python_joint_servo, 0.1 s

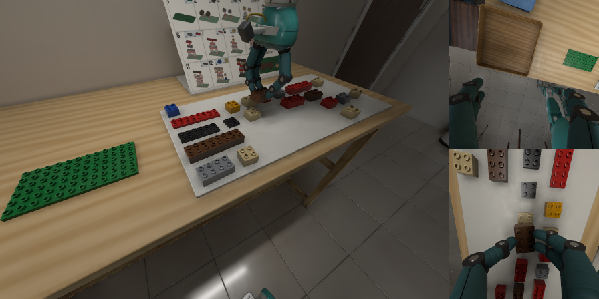R joints 73 91 -75 120 86 -68 51, 387 -348 841, 1 0 -100, 100 -5 1, 25, tips 0 -20 144, 12 22 146, -12 22 146. L joints 107 94 -68 96 -71 106 -60, 440 400 1125, 0 0 -100, 0 -100 0, 126, tips 0 75 145, 12 -74 147, -12 -74 147. Torso joints 454. Base. Head -39 46. Camera 168 -51 999, 54 -44 -72, -63 -78 0
right.servo_j([1.276, 1.584, -1.313, 2.096, 1.493, -1.184, 0.896])
right.gripper.move(0.025)
right.move_thumb(0.000, -0.020, 0.144)
right.move_index(0.012, 0.022, 0.146)
right.move_middle(-0.012, 0.022, 0.146)
left.servo_j([1.861, 1.633, -1.188, 1.668, -1.247, 1.847, -1.052])
left.gripper.move(0.126)
left.move_thumb(0.000, 0.075, 0.145)
left.move_index(0.012, -0.074, 0.147)
left.move_middle(-0.012, -0.074, 0.147)
torso.move(0.454)
base.move(0.000, 0.000, 0.000)
head.move(-0.679, 0.798)

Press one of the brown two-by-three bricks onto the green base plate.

right.servo_j([1.318, 1.443, -1.299, 2.105, 1.448, -1.255, 0.891])
right.gripper.move(0.010)
right.move_thumb(0.000, 0.006, 0.132)
right.move_index(0.012, 0.001, 0.138)
right.move_middle(-0.012, 0.000, 0.138)
left.servo_j([1.861, 1.634, -1.188, 1.668, -1.246, 1.847, -1.051])
head.move(-0.677, 0.798)
